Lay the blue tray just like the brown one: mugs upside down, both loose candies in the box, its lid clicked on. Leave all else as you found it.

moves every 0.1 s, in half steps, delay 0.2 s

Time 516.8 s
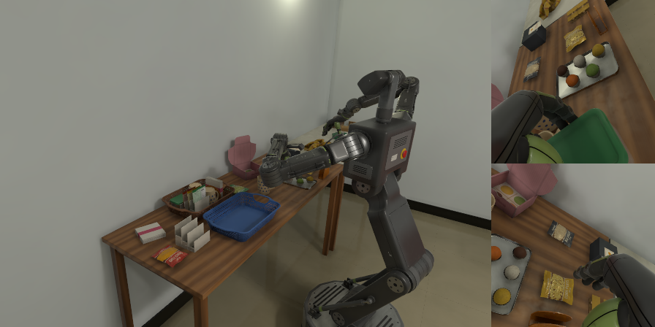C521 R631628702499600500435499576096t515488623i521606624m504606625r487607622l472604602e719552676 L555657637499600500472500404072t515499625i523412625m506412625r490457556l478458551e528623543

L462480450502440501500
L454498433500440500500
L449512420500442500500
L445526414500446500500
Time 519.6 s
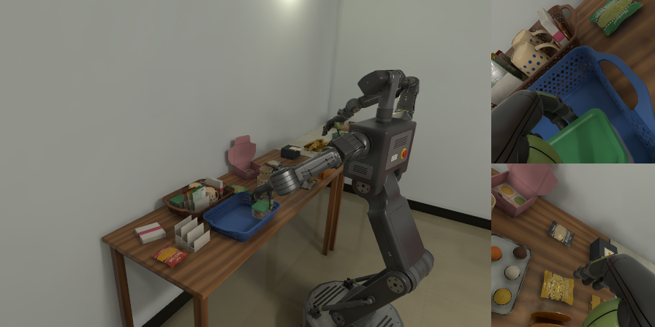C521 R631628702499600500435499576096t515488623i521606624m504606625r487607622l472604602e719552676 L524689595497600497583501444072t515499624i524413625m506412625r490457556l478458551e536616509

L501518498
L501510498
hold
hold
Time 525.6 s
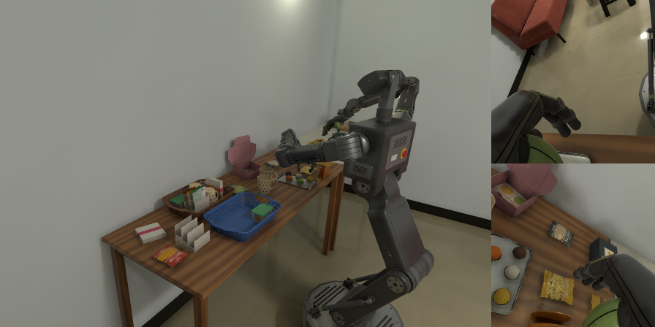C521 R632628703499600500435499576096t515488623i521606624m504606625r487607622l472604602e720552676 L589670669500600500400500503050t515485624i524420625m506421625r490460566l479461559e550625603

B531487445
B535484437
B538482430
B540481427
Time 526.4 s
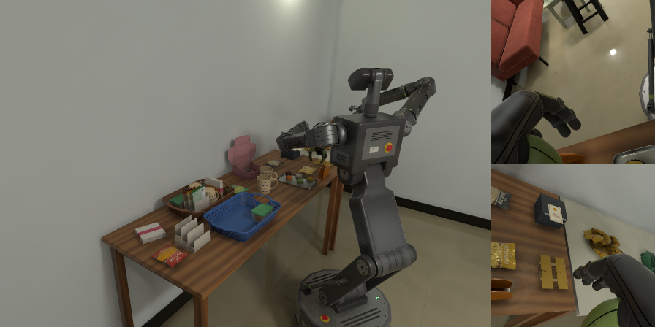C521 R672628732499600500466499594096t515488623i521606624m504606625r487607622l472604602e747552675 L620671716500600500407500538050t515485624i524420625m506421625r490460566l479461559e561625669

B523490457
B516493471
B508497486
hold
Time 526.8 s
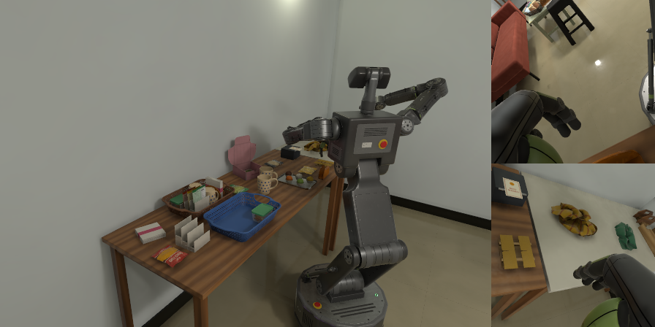C521 R692628739499600500480500598096t515488623i521606624m504606625r487607622l472604602e757552672 L639671731500600500414500551050t515485624i524420625m506421625r490460566l479461559e571625691

hold
hold
hold
hold
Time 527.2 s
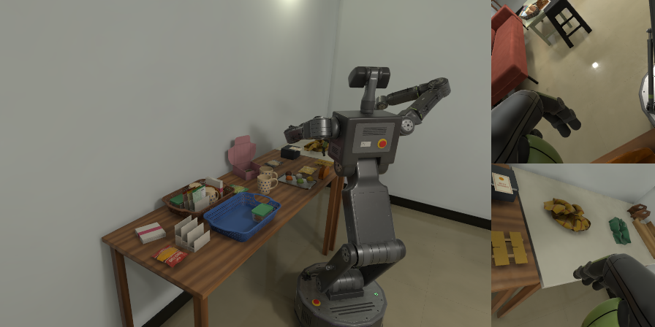C521 R693627739500600501481499598096t515488623i521606624m504606625r487607622l472604602e757552672 L640670731500600500415500552050t515485624i524420625m506421625r490460566l479461559e572625692

hold
hold
hold
hold
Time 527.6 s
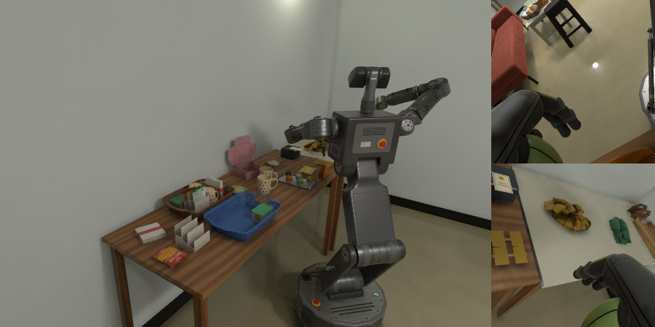C521 R694628740499600500482500598096t515488623i521606624m504606625r487607622l472604602e757552673 L640671732500600500415500552050t515485624i524420625m506421625r490460566l479461559e572625692

L488520502
L480546507
L478564506
L483568504
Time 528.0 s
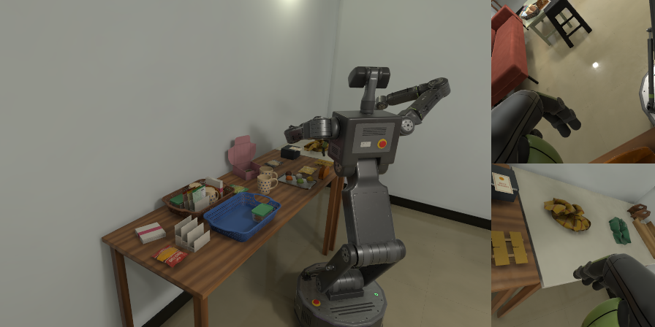C521 R694628739499600501482499598096t515488623i521606624m504606625r487607622l472604602e757552672 L639672732500600500415500552050t515485624i524420625m506421625r490460566l479461559e572625692

L491560501
L497548497
L499536497
L499524497
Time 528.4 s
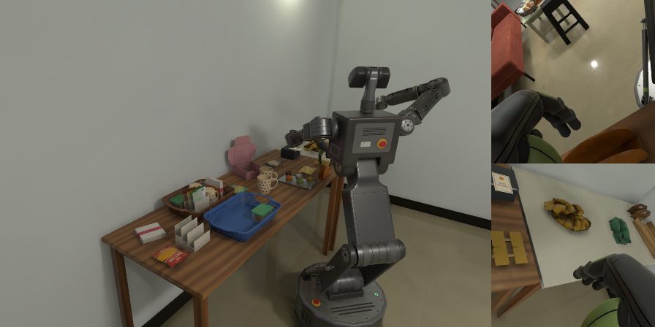C521 R694628740499600501482499598096t515488623i521606624m504606625r487607622l472604602e757552672 L636687734500600500415500552050t515485624i524420625m506421625r490460566l479461559e574632689

L499512497
hold
hold
hold
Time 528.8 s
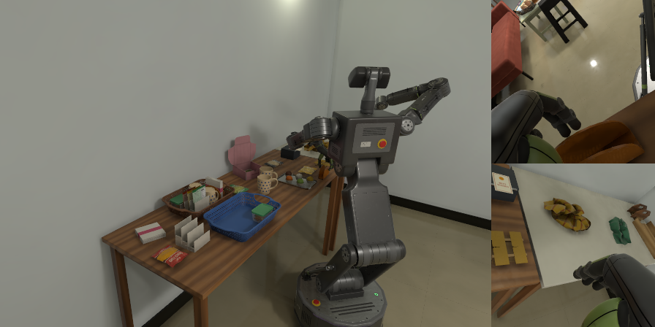C521 R694628740499600501482499598096t515488623i521606624m504606625r487607622l472604602e757552672 L636692733500600500415500552050t515485624i524420625m506421625r490460566l479461559e575633689

Lt500494500i500505500m500504500
R499498497
Li500505500m500504500
Lt500496500i500505500m500504500
Lt500496500i500505500m500504500
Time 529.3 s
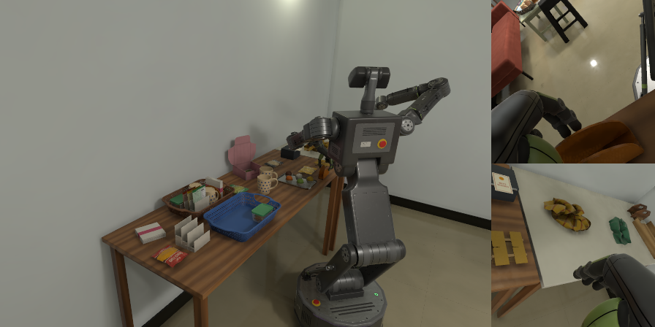C521 R694628740499600501482499598096t515488623i521606624m504606625r487607622l472604602e757552672 L636692733500600500415500552041t515481624i524424625m506424625r490460566l479461559e575633689

Li500505500m500504500
Lt500496500i500505500m500504500
Lt500496500i500505500m500504500
Lt500501500i499500500m500504500
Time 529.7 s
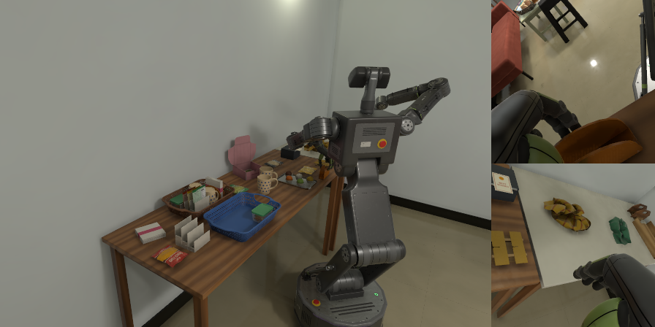C521 R694628740499600501482499598096t515488623i521606624m504606625r487607622l472604602e757552672 L636692733500600500415500552034t515477624i524429625m506428625r490460566l479461559e575633689

Lt500498499i500502499m500499500
Lt501492498i499504499m500501499r500500499
Lt501486497i500507499m500503499r500500497l500500497
Lt501484496i499508498m500507498
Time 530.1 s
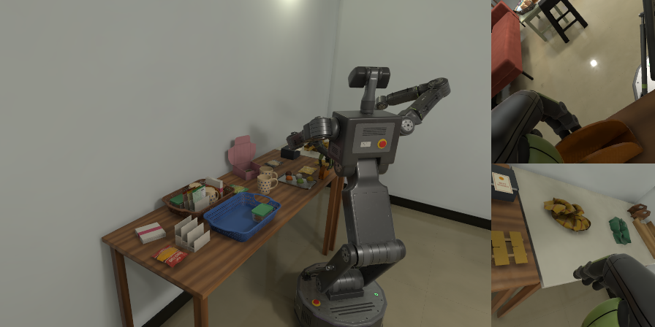C521 R694628740499600501482499598096t515488623i521606624m504606625r487607622l472604602e757552672 L636692733500600500415500552032t515478624i524431625m506430625r490460566l479461559e575633689

Lt501485497r500500497
Li499509498r500500497l501500498
Lt502486497i499508498l501499498
Lr500500497l501499498
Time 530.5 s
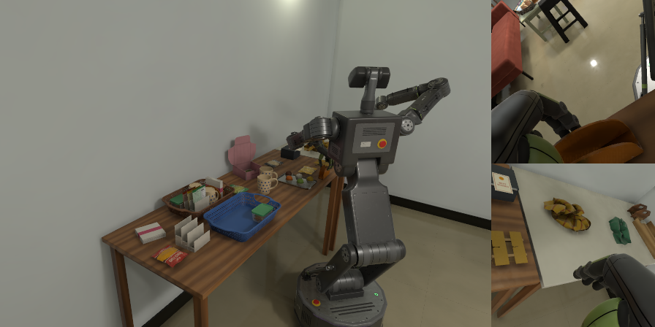C521 R694628740499600501482499598096t515488623i521606624m504606625r487607622l472604602e757552672 L636692733500600500415500552029t515475624i524431625m507431625r490460563l479460556e575633689

Lr500500497l500500498
hold
L499490497r500499497l500500498
L499478497
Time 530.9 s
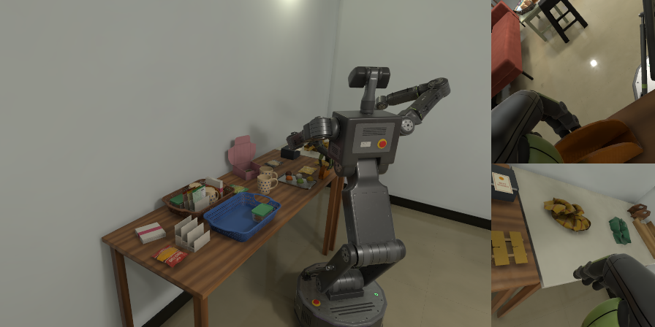C521 R694628740499600501482499598096t515488623i521606624m504606625r487607622l472604602e757552672 L636692733500600500415500552029t515476624i524432625m507431625r490460559l479460553e575633689

L499460497
L497444497r499499499l500499499e485474509
L490426494500496500500
L476414486500488500500
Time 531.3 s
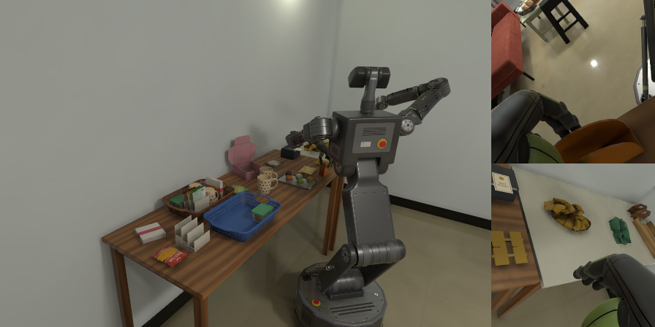C521 R694628740499600501482499598096t515488623i521606624m504606625r487607622l472604602e757552672 L636685733500600500415500552029t515476624i524432625m507431625r490459557l479459552e573630690

L456412475500476500500r500499499l500499499
L437422465498468499500
L424432458499464497500
L420442454501464498500e400482443
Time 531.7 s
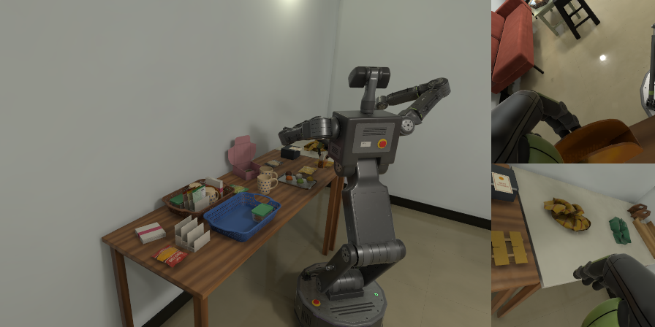C521 R694628740499600500482499598096t515488623i521606624m504606625r487607622l472604602e757552672 L628667729500600500408499538029t515476624i524432625m507431625r490458556l478458551e558626686

L418448453500466500500
L416452452498466499500
L416456452498464499500
L414460451497460501500
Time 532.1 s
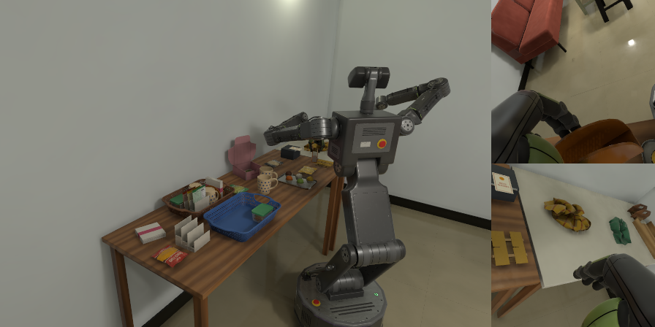C521 R694628740499600501482499598096t515488623i521606624m504606625r487607622l472604602e757552672 L612657721500600501401500516029t515476624i524432625m507431625r490458556l478458551e541623676

L425468456500462500500
L441476465500468500500
L463486478498480499500
L486492492
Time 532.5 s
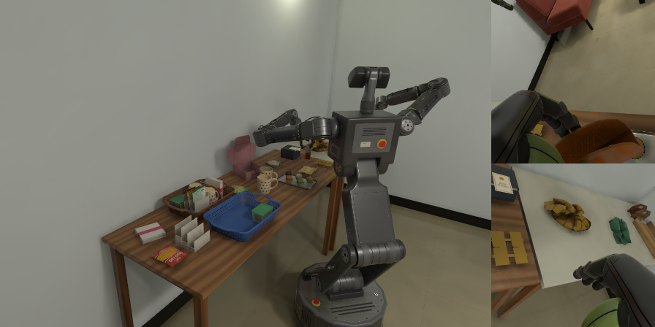C521 R694628739499600501482499598096t515488623i521606624m504606625r487607622l472604602e757552672 L594649711500600501401500485029t515476624i524432625m507431625r490458556l478458551e523618654

L498498499499498502500
hold
hold
B498503504
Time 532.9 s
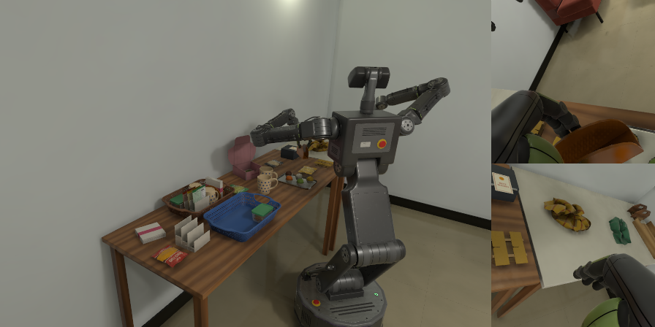C521 R694628740499600500482499598096t515488623i521606624m504606625r487607622l472604602e757552673 L592649711500600500402500481029t515476624i524432625m507431625r490458556l478458551e522617652

B493511514
B485523530
B477534544
B470542556
